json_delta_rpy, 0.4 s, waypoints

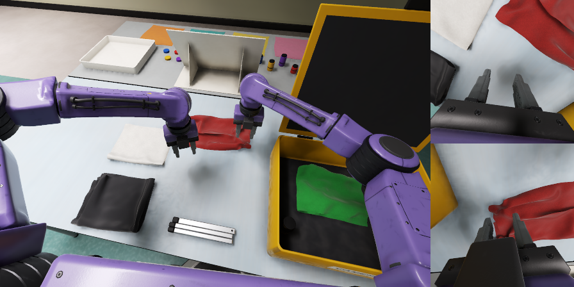R 576 -59 84, 0 0 -100, 4 100 0, 40. L 466 143 103, 0 0 -100, 35 -94 0, 45. Base. Head 6 54. Camera 123 7 643, 58 6 -81, 10 -100 0

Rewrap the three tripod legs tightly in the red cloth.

{"right": {"position": {"x": -3.2, "y": 2.0, "z": -11.8}, "rotation": {"roll": 0.0, "pitch": 0.0, "yaw": 0.7}}, "left": {"position": {"x": 74.2, "y": 20.8, "z": -24.1}, "rotation": {"roll": 0.2, "pitch": -0.4, "yaw": -19.2}}}
